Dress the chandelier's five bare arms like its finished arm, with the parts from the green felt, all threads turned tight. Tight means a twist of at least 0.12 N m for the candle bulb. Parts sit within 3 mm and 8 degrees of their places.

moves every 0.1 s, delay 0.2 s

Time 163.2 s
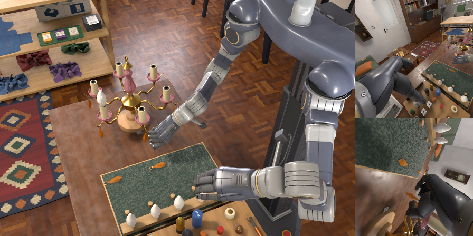C546 R473783497431558543467528410021t517522606i517571607m507544574r490540566l478538558e541760570 L526698382487591540599516495096t515512623i521394624m504394625r487393622l472396602e592720383

R508498498e497500499
Re489496502
Re483493505
R506498498t500501500i500498500e487496500
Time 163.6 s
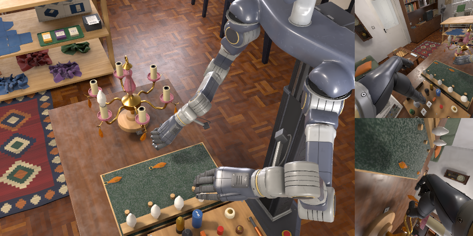C546 R476783496431558543468528410021t517522606i517571607m507544574r490540566l479539560e540760570 L526698382487591540599516495096t515512623i521394624m504394625r487393622l472396602e592720383

R517494492t500504499i501496499m500500498r500500498l500501498e497502491
R520491487500502500500t500501500i500499500m499500500r499500500l500501500
R512490486499504499500i500501500m500500501r500500501
R504492489498507498500l500500501
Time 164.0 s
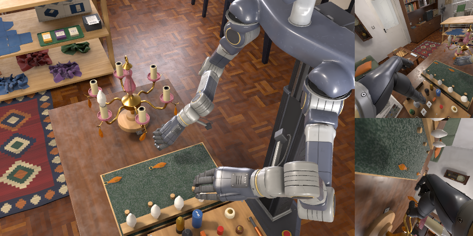C546 R480782494431558543467528410019t517523606i517570607m507544573r490541565l479539559e535758570 L526698383487591540599516495096t515512623i521394624m504394625r487393622l472396602e592720383

R500494493497510497500e518511468
R499497495497512496500e502505473
R499498495497514496500e480498480
R498498494495516496500e467493483
